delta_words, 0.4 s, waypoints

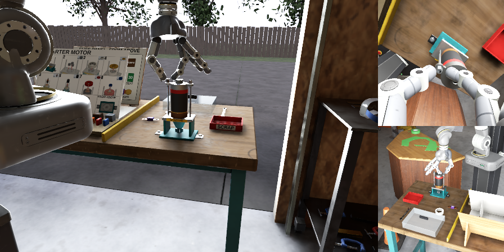R -64 120 831, 0 100 -1, 94 0 34, 15, tips 0 -20 176, 30 125 157, 0 18 178, -30 124 157. Base. Camera 329, 0 34 94, 100 -1 0

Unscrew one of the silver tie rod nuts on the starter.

R cw 46 open 1t500500500i500499500m500501500r500500500 B500500500
